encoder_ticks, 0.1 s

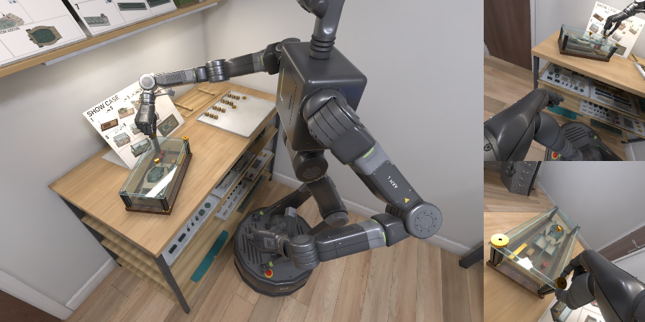R joints 65 28 -58 44 99 -73 -75, 595 -209 127, 3 4 -100, 19 98 4, 11, tips 14 27 124, 16 63 125, 7 45 69, -10 41 62, -22 41 55. L joints -51 27 27 123 86 -63 -6, 154 258 54, -21 -72 -66, -97 9 21, 96, tips 15 12 123, 21 -106 124, 4 -106 125, -13 -107 122, -28 -104 102. Torso joints 395. Base. Camera 286 685 804, -8 -71 -70, -99 10 1
2793,2365,1386,2549,3171,1212,1193,11,14,27,124,16,63,125,7,45,69,-10,41,62,-22,41,55,1472,2350,2353,3446,3032,1332,1981,96,15,12,123,21,-106,124,4,-106,125,-13,-107,122,-28,-104,102,395,0,0,2048

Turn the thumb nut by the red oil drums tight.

2792,2366,1385,2551,3170,1212,1195,14,15,24,124,15,67,125,7,45,69,-10,41,62,-21,41,55,1472,2350,2353,3447,3032,1333,1981,96,15,12,123,21,-106,124,4,-106,125,-13,-107,122,-28,-104,102,395,0,0,2048
